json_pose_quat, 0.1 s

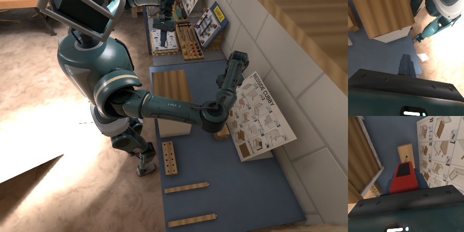R 515 -296 1075, -2 -3 -100, 94 -33 -1, 42. L 379 99 1174, -28 -21 -94, -59 81 -1, 0. Base. Camera 18 -620 1712, 28 45 -85, 86 -51 1
{"right": {"position": [0.515, -0.296, 1.075], "rotation": [0.005, 0.816, 0.578, -0.019], "gripper": 0.042}, "left": {"position": [0.379, 0.099, 1.174], "rotation": [0.167, 0.305, -0.936, 0.060], "gripper": 0.000}, "base": [0.000, 0.000, 0.000]}

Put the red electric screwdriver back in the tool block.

{"right": {"position": [0.521, -0.299, 1.073], "rotation": [0.007, 0.815, 0.579, -0.016], "gripper": 0.020}, "left": {"position": [0.378, 0.099, 1.174]}}
